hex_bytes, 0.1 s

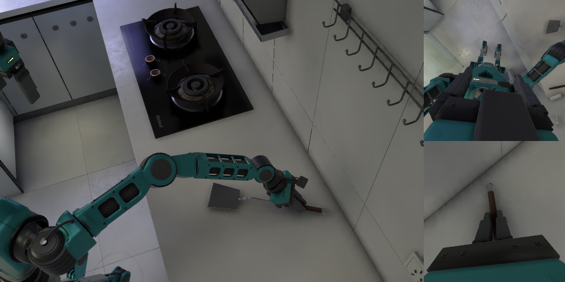R 182 1167 644, 57 82 -12, -21 0 -98, 14. L -504 674 699, 0 100 0, 89 0 -45, 94. Camera 1196, -6 79 61, 100 7 0

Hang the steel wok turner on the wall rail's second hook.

8697FD76E800800800FFF800800800800800800000
